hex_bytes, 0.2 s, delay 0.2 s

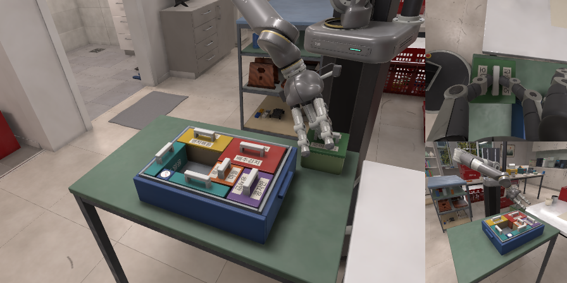R 269 446 672, 44 84 -32, -44 -11 -89, 10, tips 0 -18 175, 30 121 161, 0 15 177, -30 120 161. Camera 1287, -5 56 83, 100 9 0

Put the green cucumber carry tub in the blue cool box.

82A8157B9800800800FFF8008287F58007C48268007D27ED8007C2833
